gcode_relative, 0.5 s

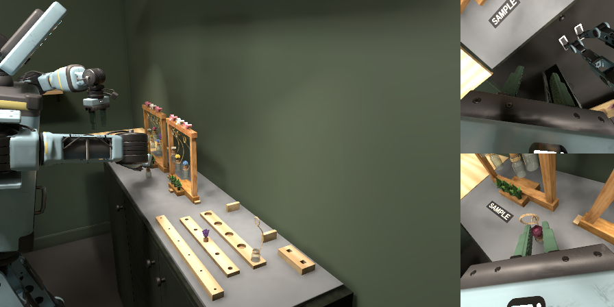R 506 202 73, 56 61 -56, 73 -69 -2, 19. L 348 362 236, -1 -1 -100, -76 -65 2, 51. Base. Camera 107 -1226 602, 47 83 -31, 87 -49 1

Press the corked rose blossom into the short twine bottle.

T1 G91 G1 X0.5 Y0.1 Z-4.1 A0.0 B0.0 C0.0 S0.1
